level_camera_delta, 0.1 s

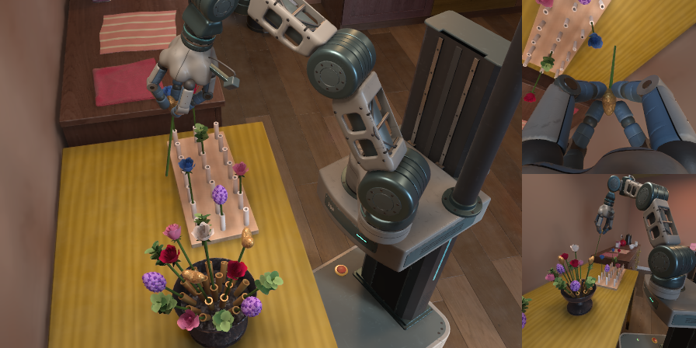R -169 659 848, -34 94 7, -93 -32 -18, 20, tips 0 -17 157, 17 0 157, 0 22 157, -21 0 157. Base. Camera 1847, 0 71 70, 100 0 0

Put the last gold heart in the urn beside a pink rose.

R512486465502482503485t500508496i485500492m500487494r515500494
